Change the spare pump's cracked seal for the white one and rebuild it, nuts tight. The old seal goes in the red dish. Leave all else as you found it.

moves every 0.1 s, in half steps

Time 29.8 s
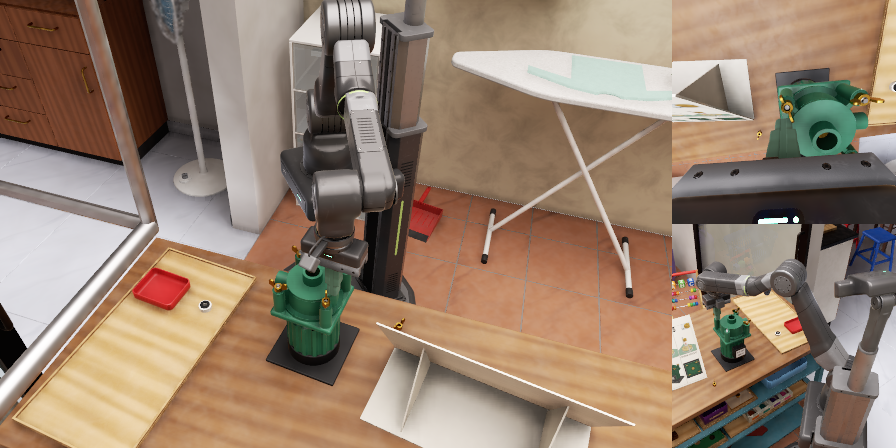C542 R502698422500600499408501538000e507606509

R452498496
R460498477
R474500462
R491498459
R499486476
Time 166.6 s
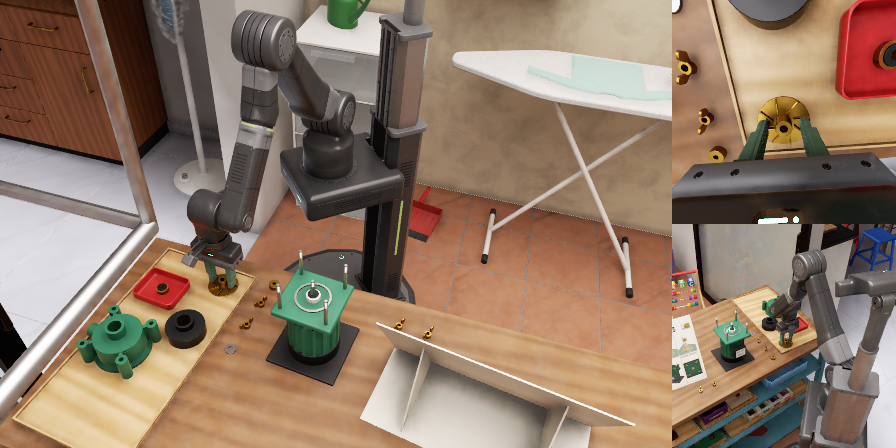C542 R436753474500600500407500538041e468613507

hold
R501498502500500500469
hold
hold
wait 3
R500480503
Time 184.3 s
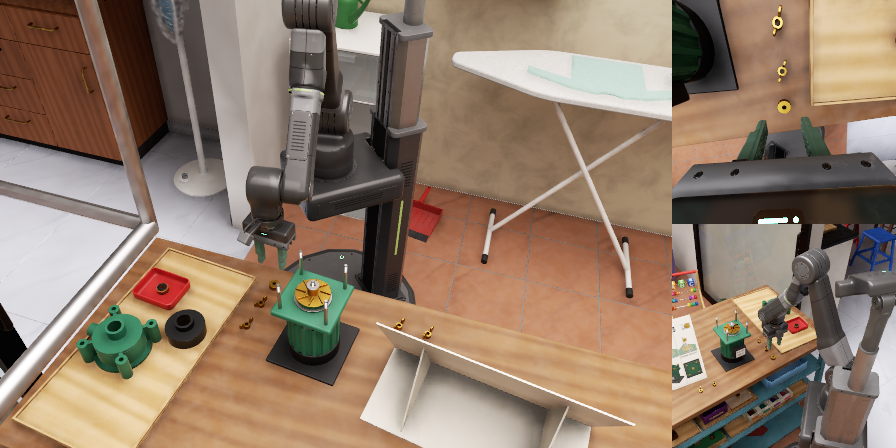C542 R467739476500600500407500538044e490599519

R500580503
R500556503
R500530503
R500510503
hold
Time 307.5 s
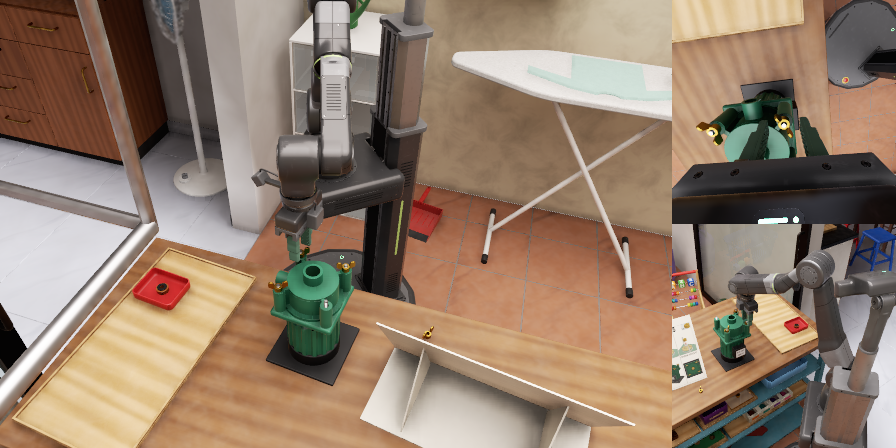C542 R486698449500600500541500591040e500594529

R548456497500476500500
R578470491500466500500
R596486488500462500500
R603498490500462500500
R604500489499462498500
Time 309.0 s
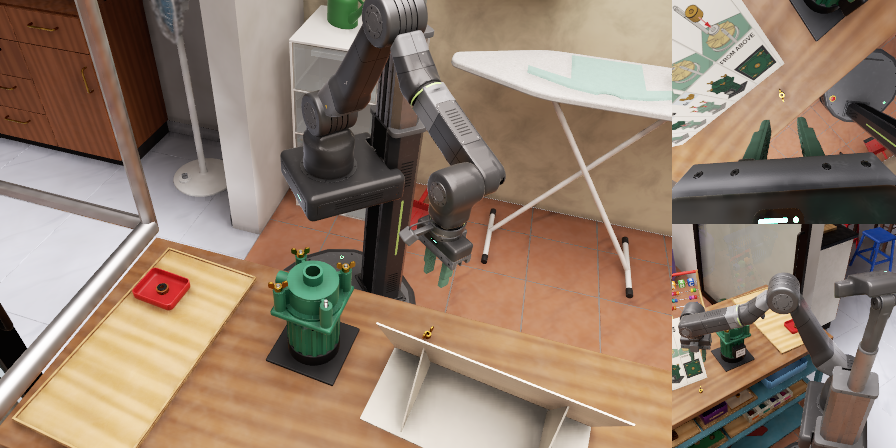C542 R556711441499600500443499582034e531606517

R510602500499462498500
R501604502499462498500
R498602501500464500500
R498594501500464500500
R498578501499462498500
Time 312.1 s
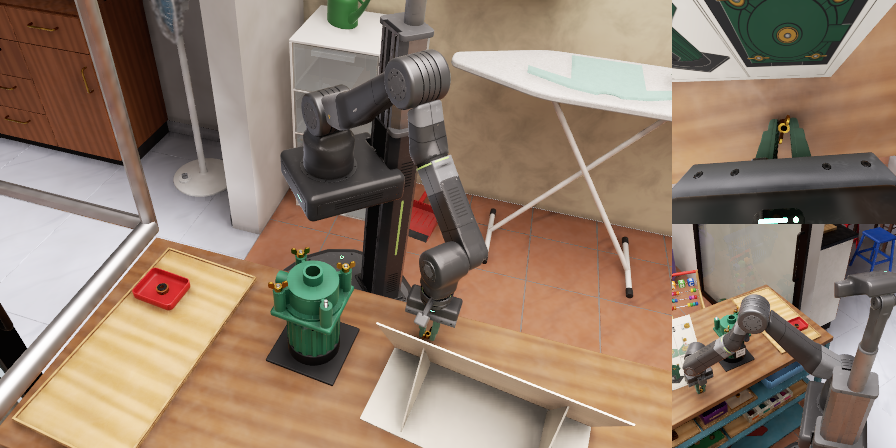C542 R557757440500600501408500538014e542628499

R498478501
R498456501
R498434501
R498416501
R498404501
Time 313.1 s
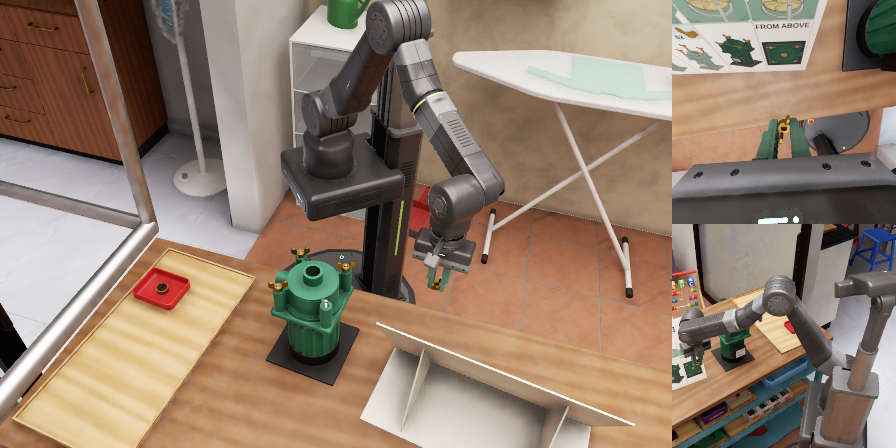C542 R556715440500600500408500538014e532608516

R470404490
R454410482
R436428475
R423446471
R411466465
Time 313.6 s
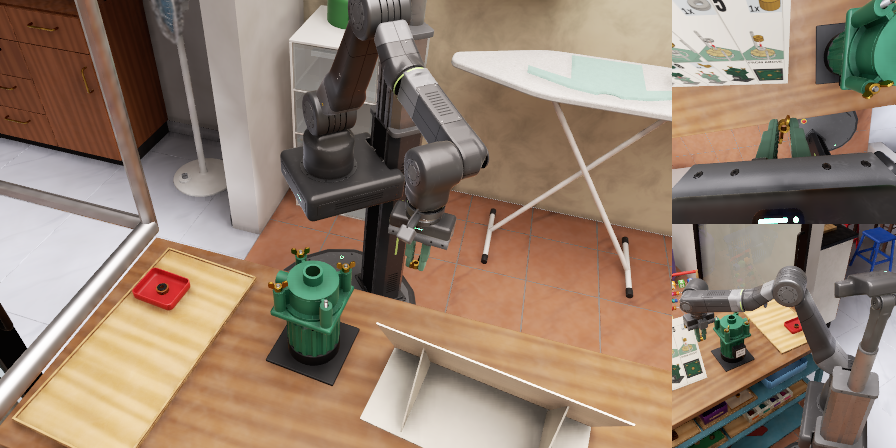C542 R540692433500600500408500538014e523602519

R405484464
R404496462
R404498462498500501500
R404500462
R405502464
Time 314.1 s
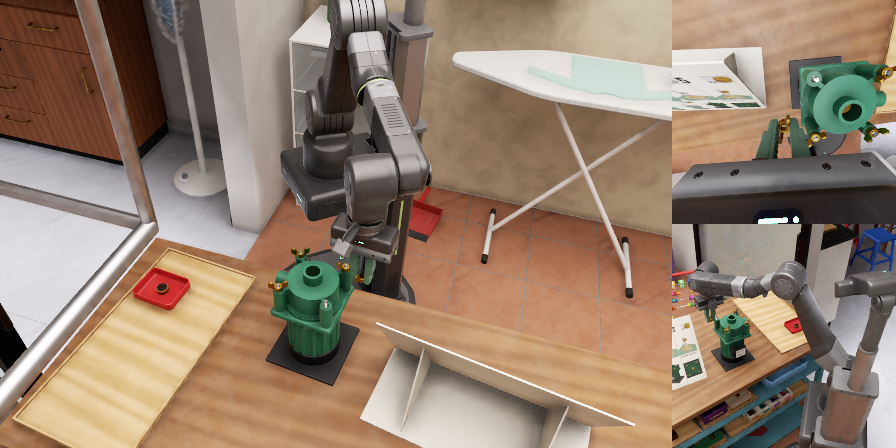C542 R513691422500600500408500538014e512605512

R412506466
R424514472
R452524483
R480528493
R494516499
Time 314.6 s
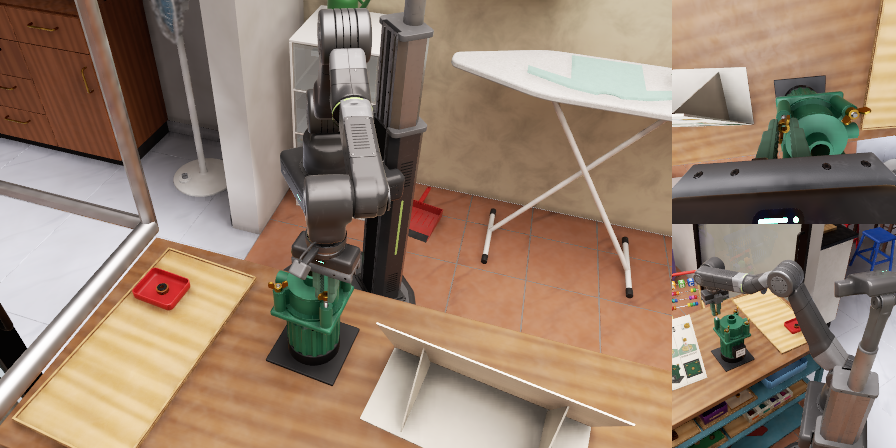C542 R499697417500600500408500538014e506610505

hold
hold
hold
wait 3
R502500503
hold
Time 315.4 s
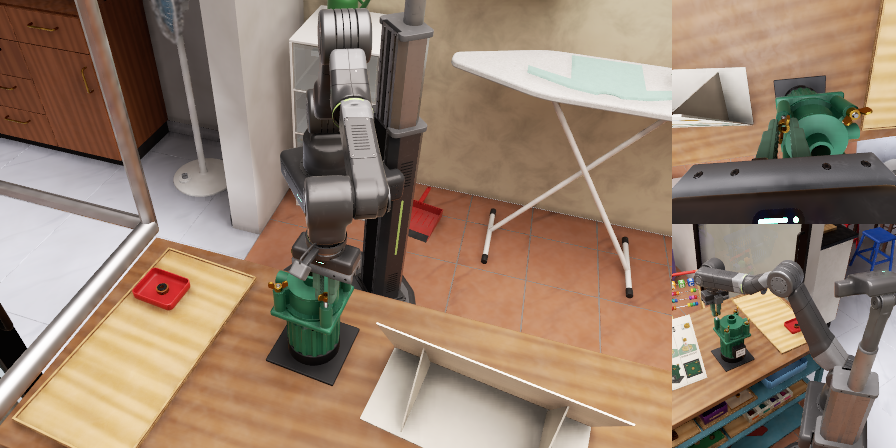C542 R500697417500600500408500538014e506610505

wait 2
R500500503
R500504503
R498510501
R498514501
R500514503
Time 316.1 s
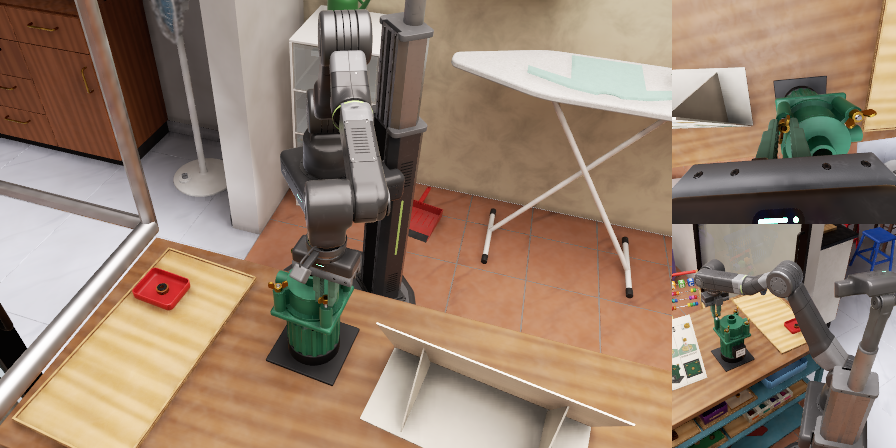C542 R499699417500600500408500538014e506610504

R500512503
hold
hold
R500502503499544498500
R500502503500590500500
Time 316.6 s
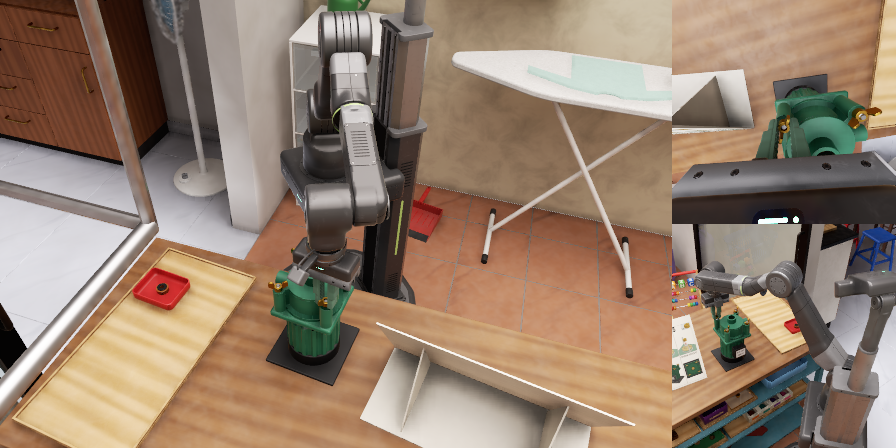C542 R499701417500600500414500550014e506610504

R500502503500604500500
R500502503500606500500
R500502503500608500500
R500502503500600500512
R500502503500562500500
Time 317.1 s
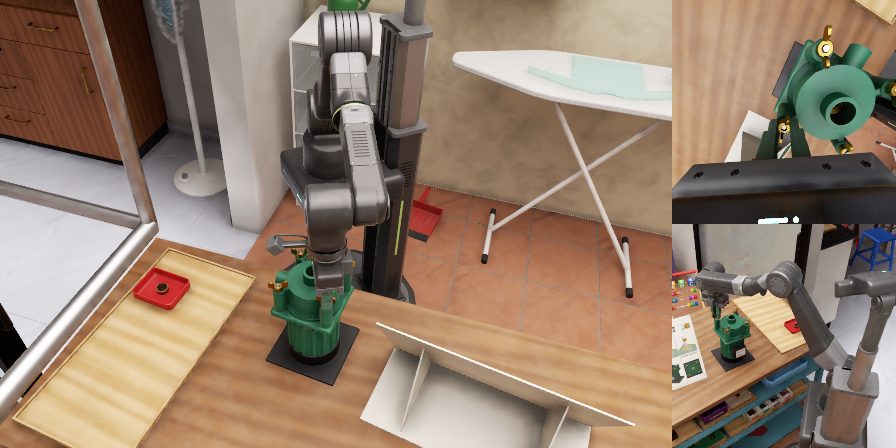C542 R500701417500600500494500600014e506611504

hold
hold
hold
hold
R500492503
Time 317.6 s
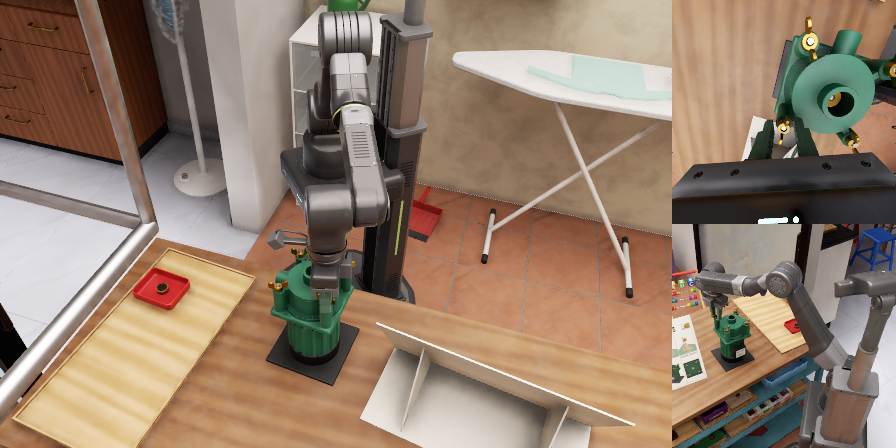C542 R500701417500600500503500600026e506611504

R500472503
R497454500500498500474
R479464488500486500500
R463486478500474500500
R472498483500480500500
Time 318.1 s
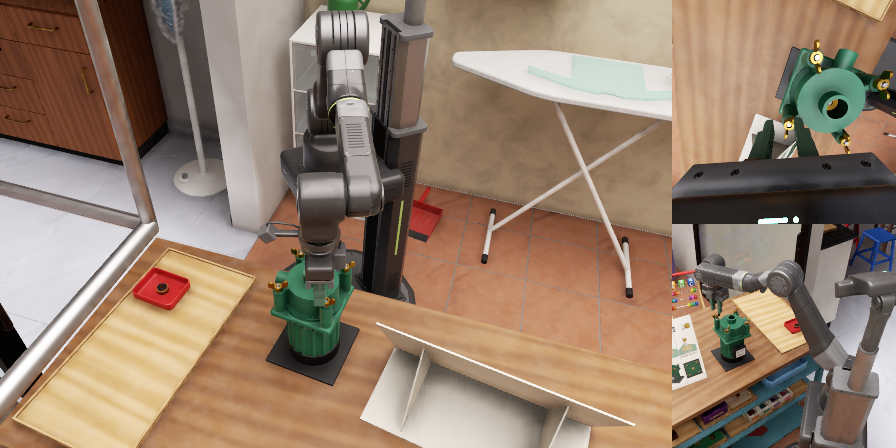C542 R495694414500600500493500600026e504611503

hold
hold
R500498503
hold
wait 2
R500512503
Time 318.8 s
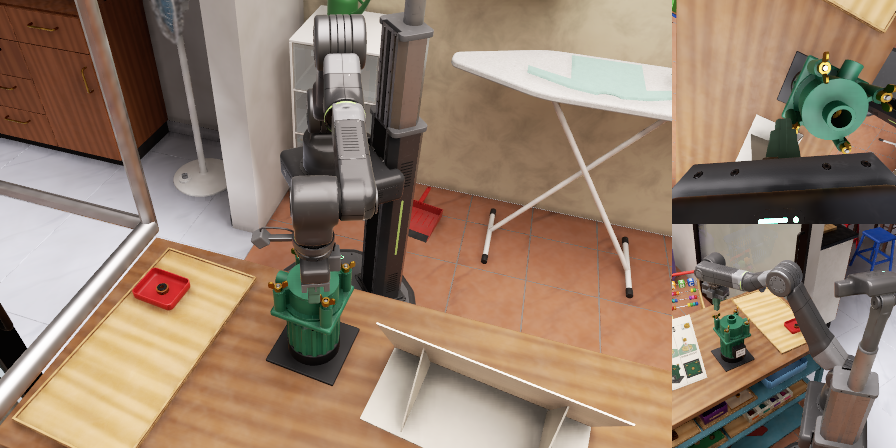C542 R494694413500600500490500599000e504611503

R499522506
R497518522499496498500
R499506541499492498500
R511498547500490500500
R526498541501490502500
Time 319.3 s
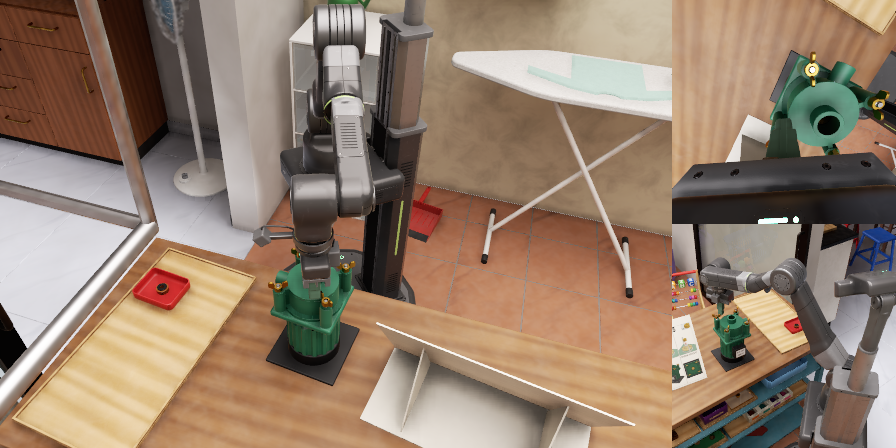C542 R495698420500600500485500599000e504607507

R541498521500492500500
R548498504500492500500
R542500483500490500500
R530500467502490499500
R511500459502492499500
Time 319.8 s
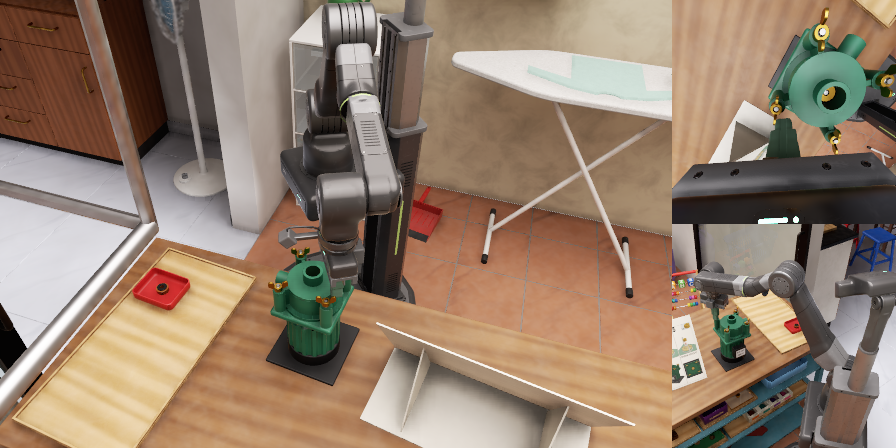C542 R505698419500600500476500597000e508609506

R495500456499490498500
R472498466499490498500
R457498480500492500500
R452498499498492501500
R453498518498490501500
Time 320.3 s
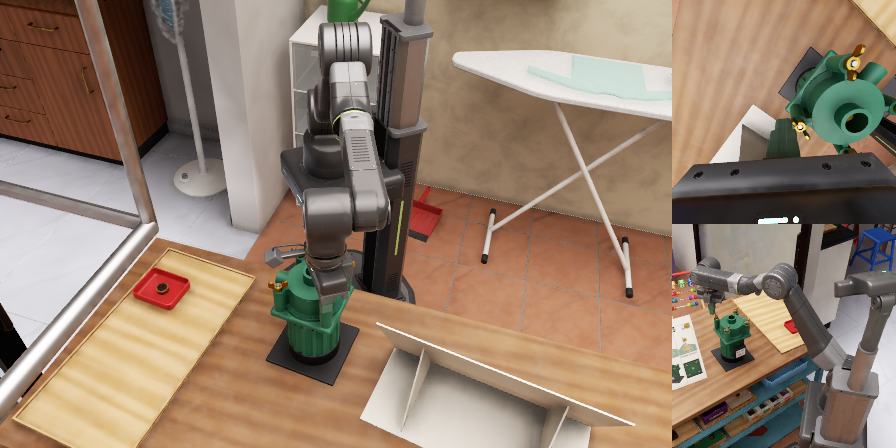C542 R498698411500600500468500595000e505614500

R468498537500490500500
R485498546500492500500
R505498546500492500500
R524498542500490500500
R539500525501490502500
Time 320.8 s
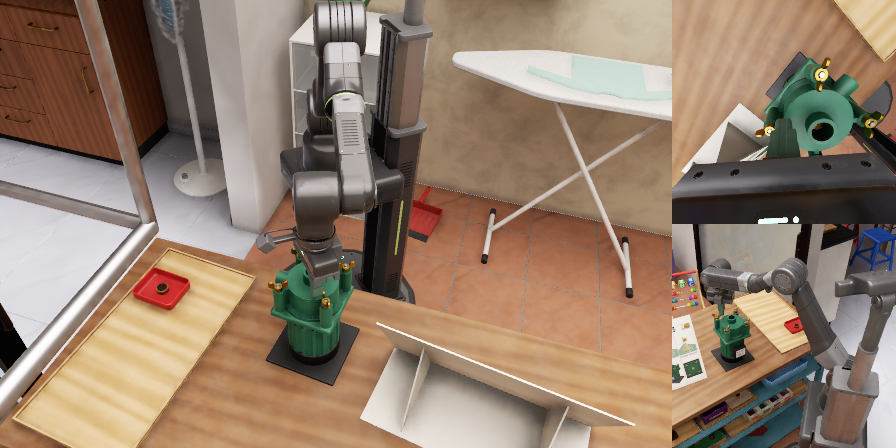C542 R496698422500600500460501591000e504607508

R547500509501490502500
R545500486500492500500
R534498469499492498500
R515500461499490498500
R497500457500490500500
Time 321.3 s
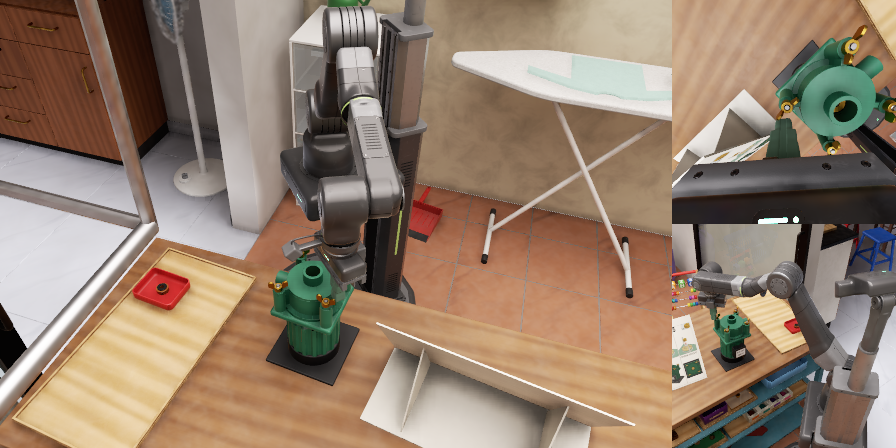C542 R505698417500600500452500588000e509610505

R475500464500492500500
R461498475499490498500
R454498495499490498500
R452498513500492500500
R465498534498492501500
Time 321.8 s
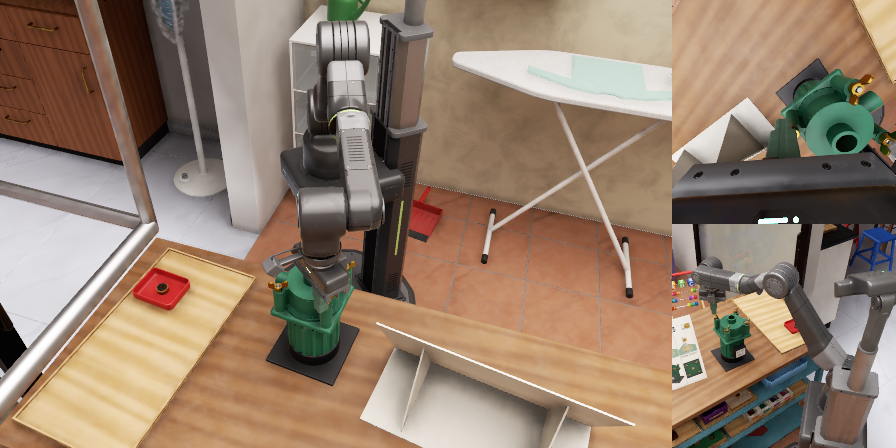C542 R496698412501600500444500583000e505613501

R479498546498490501500
R502498549500490500500
R520500543500490500500
R538500527500490500500
R547498512501492502500
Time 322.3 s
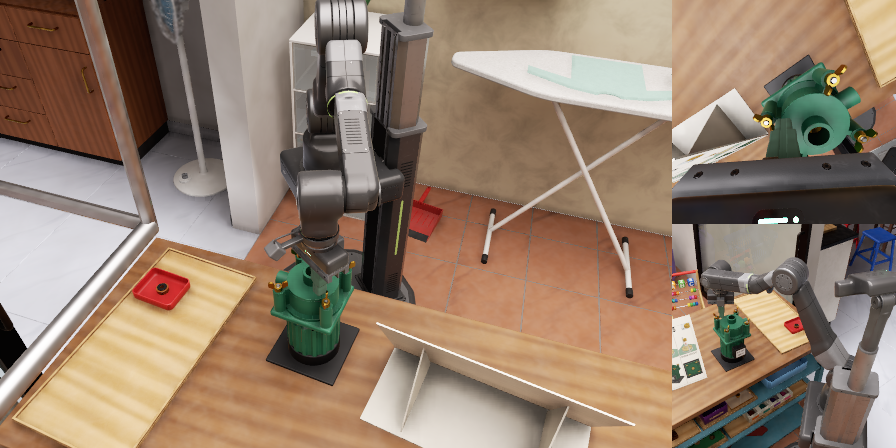C542 R498699422500600499437501577000e505606509

R546498491500492500500
R537500472502490499500
R518500461500490500500
R499500456499490498500
R478498461499492498500
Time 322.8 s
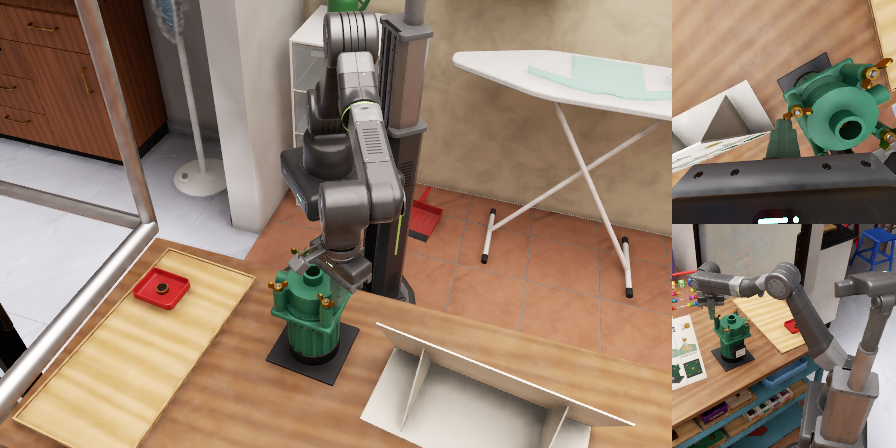C542 R505699415500600500430500571000e508612503

R464498472500492500500
R454500492500490500500
R453500511500490500500
R461498532498492501500
R475498544498492501500
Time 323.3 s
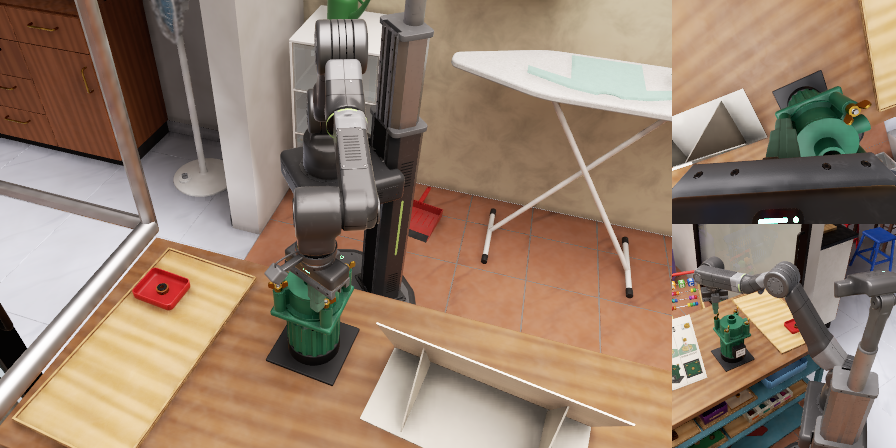C542 R495699414500600500424500565000e504612502

R499498548500490500500
R518498544500490500500
R536498531500490500500
R545498516500492500500
R545500493500492500500
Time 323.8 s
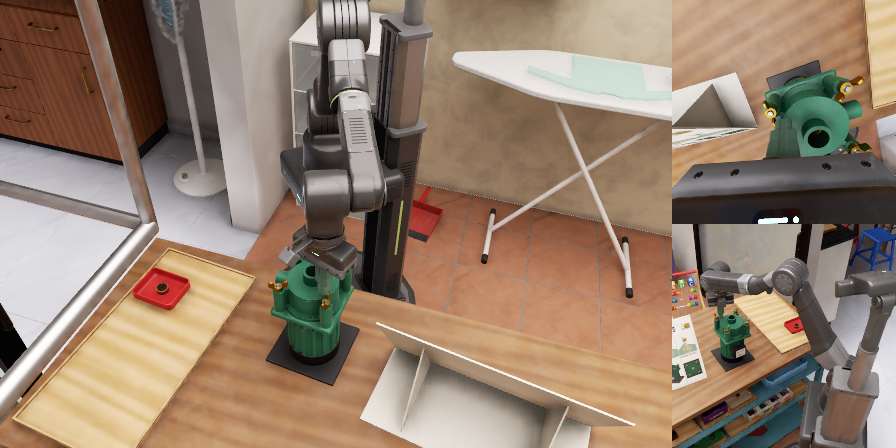C542 R500699423500600499419500558000e506606509

R540500477502490499500
R524500462502490499500
R505500456500490500500
R483500460499492498500
R469496468499492498500
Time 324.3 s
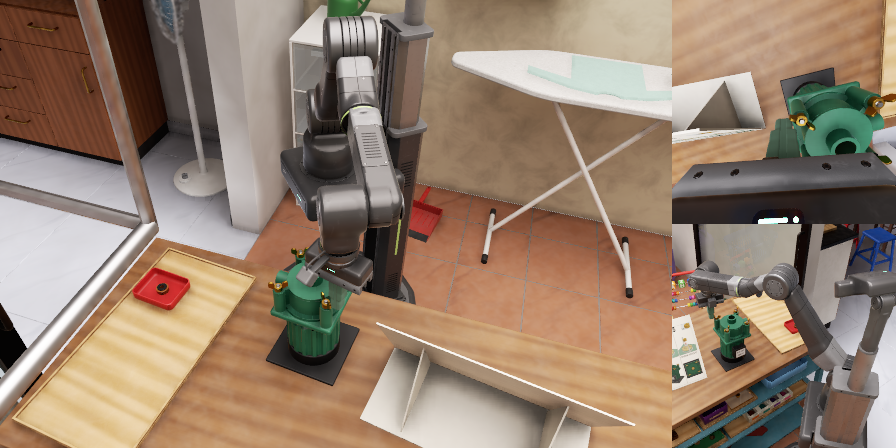C542 R504699413500600500414500551000e508613502

R477486482
R493476500498498501534
R494480529
R489490546
R490496533
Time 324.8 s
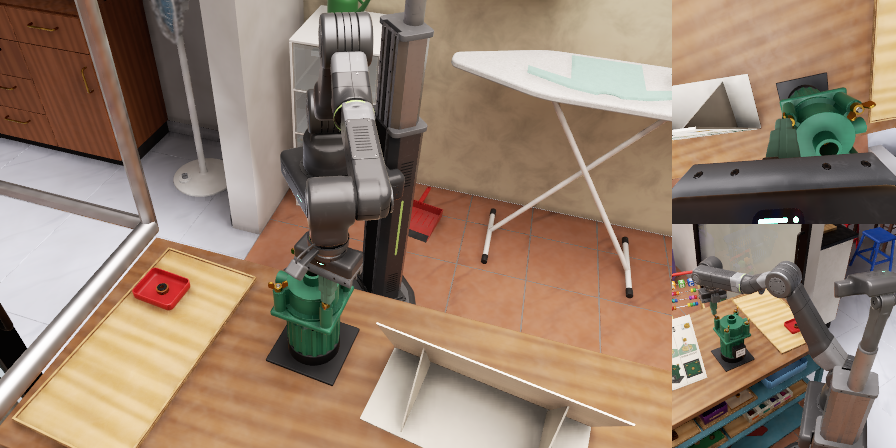C542 R500695416500600500413500549006e506610505

hold
hold
hold
hold
hold
R500514503
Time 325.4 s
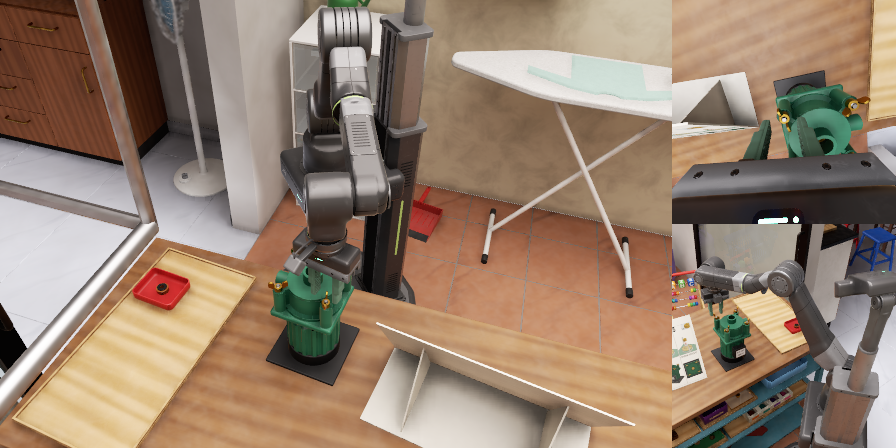C542 R500696417500600500413500549034e506609505

R500528503500498500500
R500528503500496500500
R500522503500496500500
R500512503
hold
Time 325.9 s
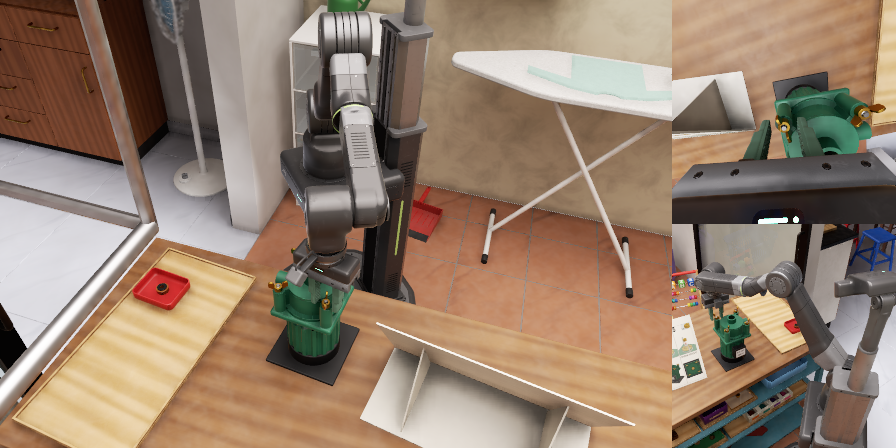C542 R500702417500600500412500547034e506611504

hold
R498498501500500500466
hold
hold
hold
hold
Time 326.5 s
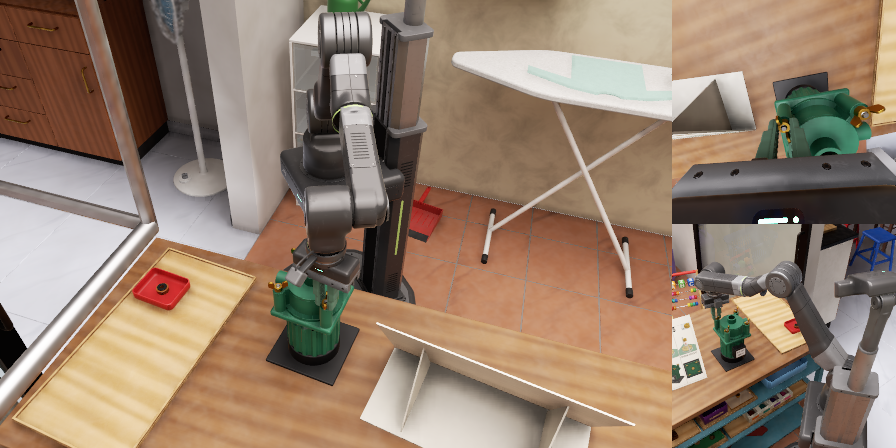C542 R500702417500600500412500547014e506611504

hold
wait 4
R500498503500534500500
R500498503500566500500
R500498503500576500500
R500498503500578500500
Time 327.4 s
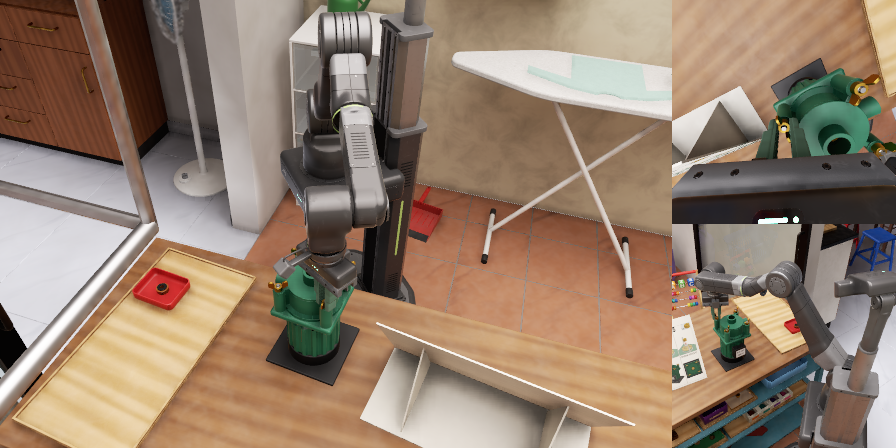C542 R500702417500600500437500577014e506611504

R500498503500578500500
R500498503500578500500
R500498503500578500500
R500498503500578500500
R500498503500580500500
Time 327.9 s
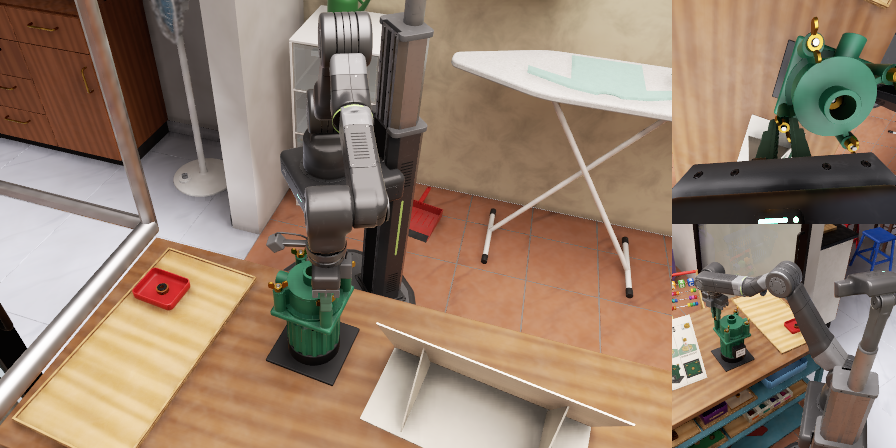C542 R500702417500600500506500600014e506611504

R500498503500576500500
R500498503500548500500
hold
hold
R500498503500506500526
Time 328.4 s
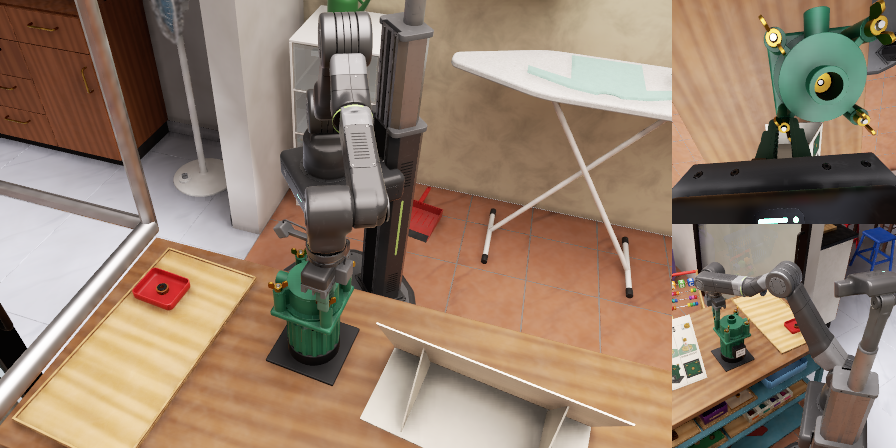C542 R499702417500600500539500592014e506611504

hold
hold
hold
hold
hold
R500496503
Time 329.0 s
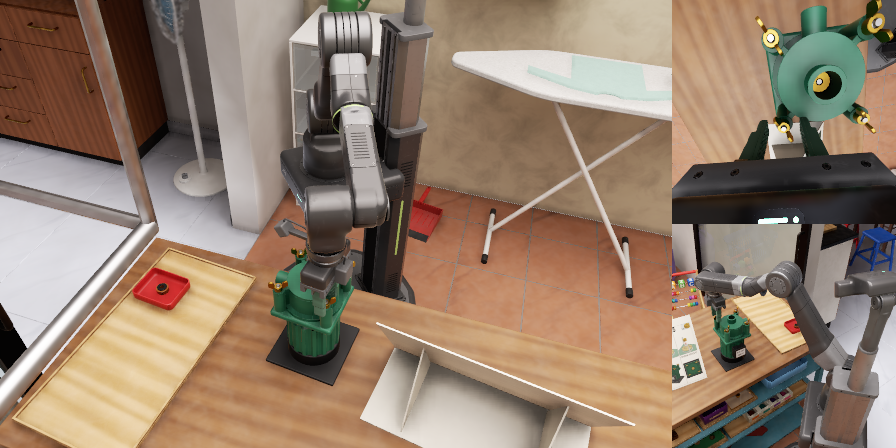C542 R499702417500600500541500591040e506611504

R500478503
R501456504500498500540
R503438520500496500500
R504428542500492500500
R507436565500482500500
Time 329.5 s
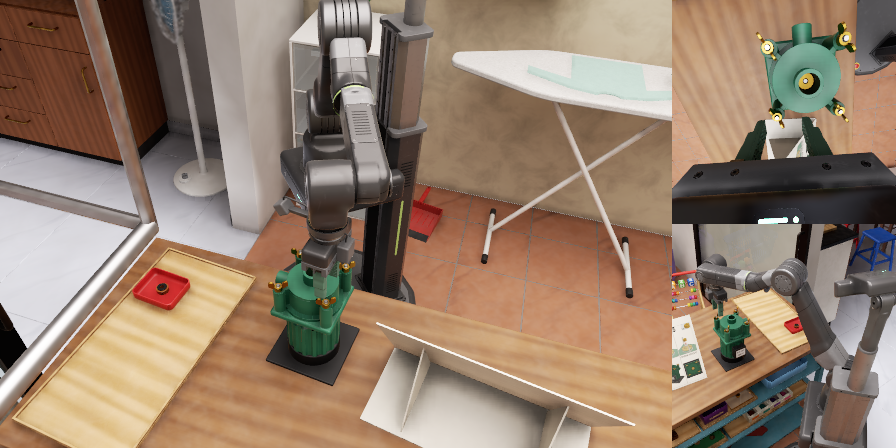C542 R500689421500600500538500592057e506605511

R510450583500474500500
R510456590500470500500
R509458591500470500500
R511460592500470500500
R510460590502470499500
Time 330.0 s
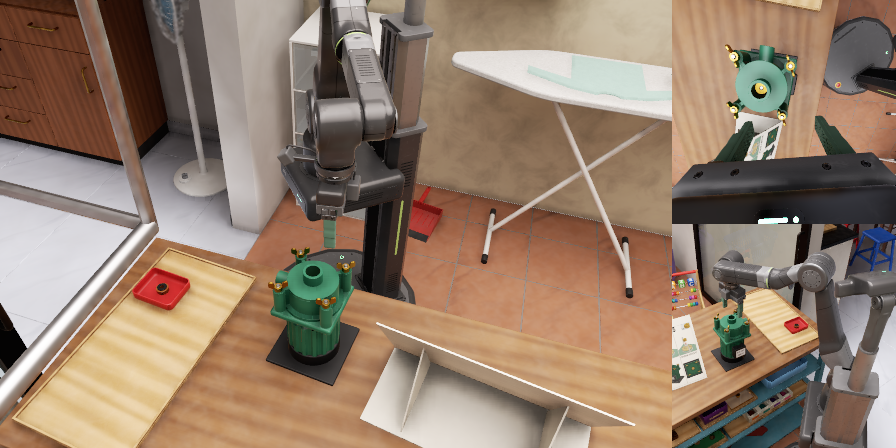C542 R503677445500600499511501599080e505592535

R508462584502470499500
R507468575503472500500
R506476558501472502500
R505484536500472500500
R500492517502482499500
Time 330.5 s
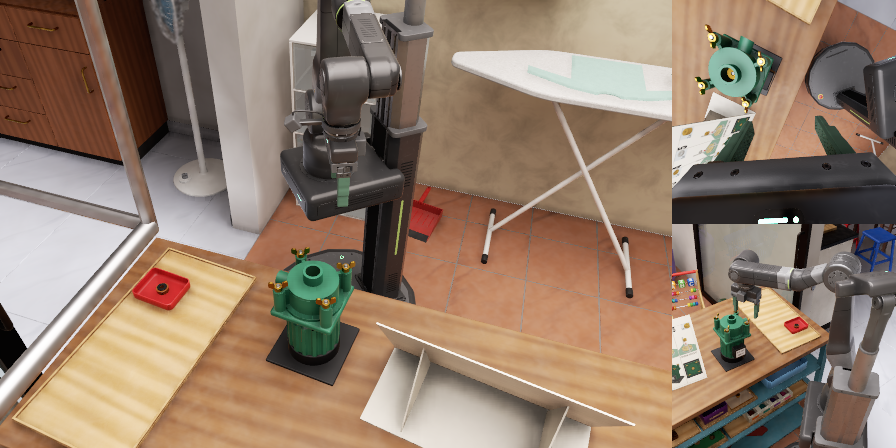C542 R505669463500600499483501599080e503586552

R499496506
hold
hold
hold
hold
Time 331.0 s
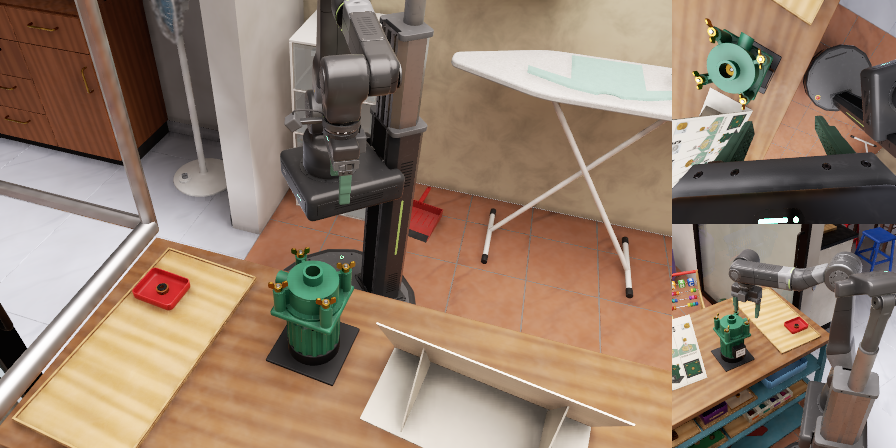C542 R505669463500600500481500598080e503586553

hold
hold
hold
hold
hold
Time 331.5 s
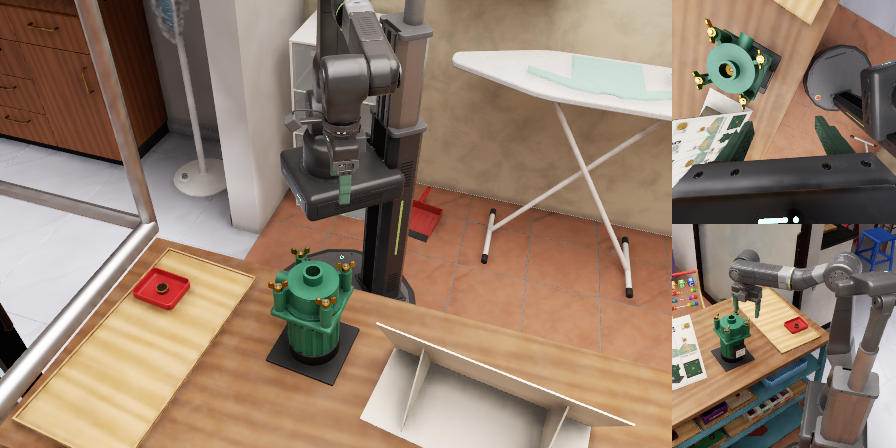C542 R505669463500600500481500598080e503586553

done
